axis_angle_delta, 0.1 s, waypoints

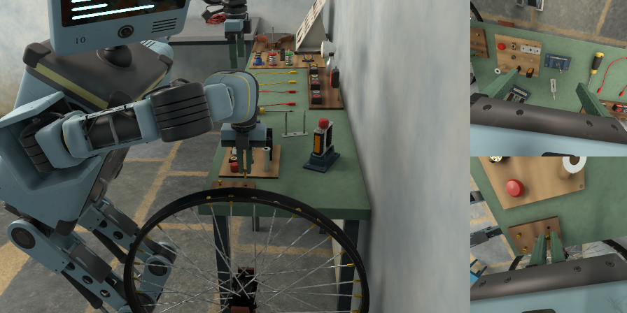R 444 -5 888, -1 0 -100, 100 6 -1, 9. L 381 287 1100, 0 0 -100, 0 100 0, 110. Base. Camera 635 -995 1462, -19 86 -47, 98 19 -5

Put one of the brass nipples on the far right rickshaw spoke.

right position: 0.0 0.0 0.1; rotation: -0.90 0.39 0.21 0.3; gripper: 0.0
left position: 0.0 0.0 0.0
base: 0.0 0.0 0.0
